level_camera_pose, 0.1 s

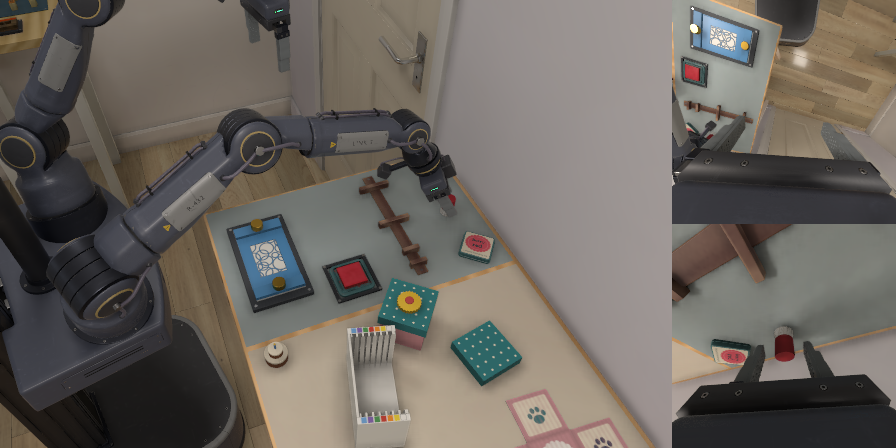R 243 901 850, 48 88 2, -4 0 100, 55. L -131 616 981, 0 100 0, -54 0 84, 110. Base. Camera 1794, 0 76 66, 100 0 0
R561725462548588502496500600055 L467654495500600500446500584110 B500500500

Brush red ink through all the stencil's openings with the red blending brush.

R561725463548588503495500600015
